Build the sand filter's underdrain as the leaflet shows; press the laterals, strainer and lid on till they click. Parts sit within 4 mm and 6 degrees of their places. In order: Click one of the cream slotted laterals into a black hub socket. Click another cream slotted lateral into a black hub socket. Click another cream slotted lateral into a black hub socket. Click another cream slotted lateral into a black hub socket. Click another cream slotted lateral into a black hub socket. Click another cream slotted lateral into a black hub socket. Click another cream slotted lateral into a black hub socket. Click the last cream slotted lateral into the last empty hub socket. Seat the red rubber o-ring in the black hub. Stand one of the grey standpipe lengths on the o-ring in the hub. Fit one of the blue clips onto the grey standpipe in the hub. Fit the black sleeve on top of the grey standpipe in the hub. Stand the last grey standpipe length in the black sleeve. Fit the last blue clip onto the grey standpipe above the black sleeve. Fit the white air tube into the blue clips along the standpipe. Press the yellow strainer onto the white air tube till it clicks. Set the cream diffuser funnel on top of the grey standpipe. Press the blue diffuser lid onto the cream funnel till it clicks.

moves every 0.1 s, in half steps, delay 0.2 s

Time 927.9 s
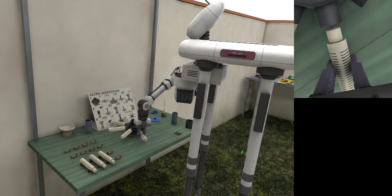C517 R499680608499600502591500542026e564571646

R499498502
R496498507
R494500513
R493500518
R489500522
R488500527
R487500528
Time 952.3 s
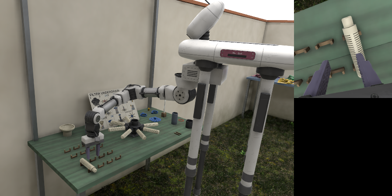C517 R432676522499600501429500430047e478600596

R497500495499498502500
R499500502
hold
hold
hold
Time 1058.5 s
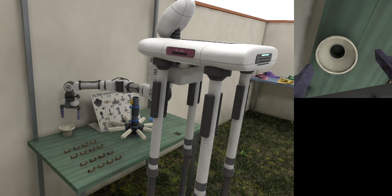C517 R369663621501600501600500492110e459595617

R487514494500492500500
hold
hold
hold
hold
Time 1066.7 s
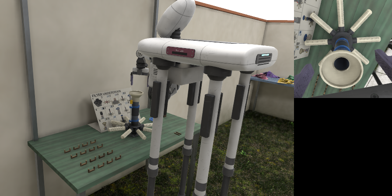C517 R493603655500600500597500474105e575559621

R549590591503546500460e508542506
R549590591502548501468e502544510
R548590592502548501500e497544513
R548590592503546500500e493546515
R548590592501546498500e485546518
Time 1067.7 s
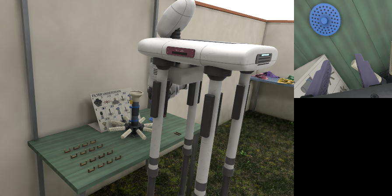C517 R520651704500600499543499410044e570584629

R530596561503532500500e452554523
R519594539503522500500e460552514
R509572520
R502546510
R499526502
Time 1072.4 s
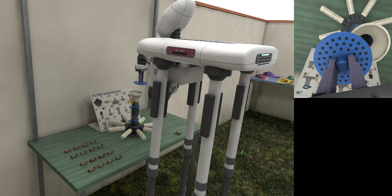C517 R491594652500600501462501407021e574551619

R495540493
R498522499
hold
hold
hold
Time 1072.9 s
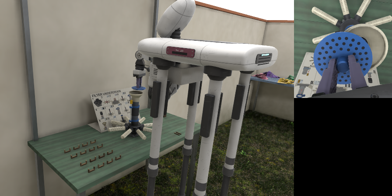C517 R489602649500600500460500408021e574554620

R494500485
R487502468
R482508459
R482512459e494494501
R487518471e497496500
R496522489
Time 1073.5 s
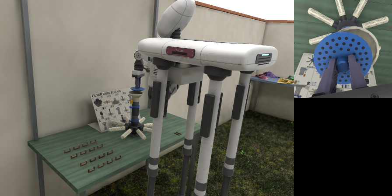C517 R486603643500600500460500408021e573553620

R498522499
R500520500
R500518500
R500522500
R500530500
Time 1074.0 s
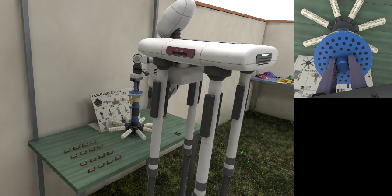C517 R485608640500600501460501408021e574555621

R500536500
hold
hold
R502526501
R502516501
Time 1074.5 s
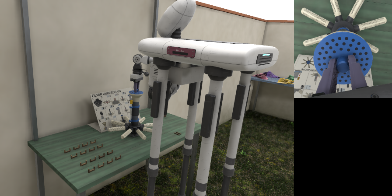C517 R485608640499600501460501408021e573555621

R500510500
R500502500
hold
hold
hold
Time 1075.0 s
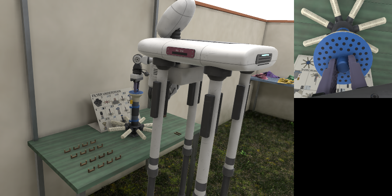C517 R485608640500600501460500408021e574556621

R500500500500500500516
hold
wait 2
R502498501
R502494501e498490496
R500478500
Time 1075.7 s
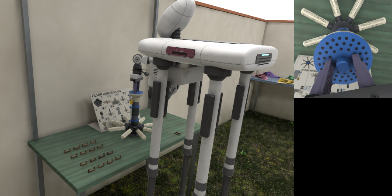C517 R485608640500600501460500408037e574555621

R501460498
R508436494
R520422483e511466475
R545432459e534472456
R568452437e558490439
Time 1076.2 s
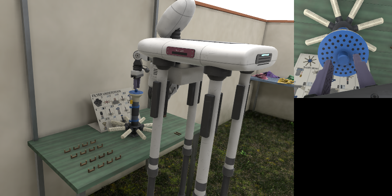C517 R486597639499600501460500408037e574550617

R579470428e569508433
R576480431e565518434
R558488447e549516447
R538494464
R517498483
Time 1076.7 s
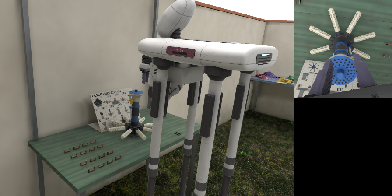C517 R504586623499600501460501408037e590551601

R507502495498500499500
hold
R500500500
hold
hold
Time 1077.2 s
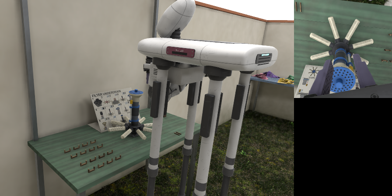C517 R507586620500600500460500408037e592552599

hold
hold
hold
hold
hold
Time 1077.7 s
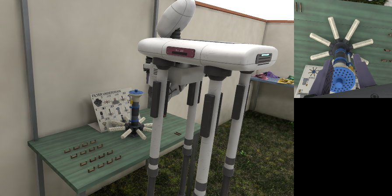C517 R507586620500600500460500408037e592552599

hold
hold
hold
hold
hold
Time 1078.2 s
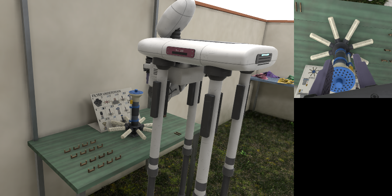C517 R507586620500600500460500408037e592552599

done
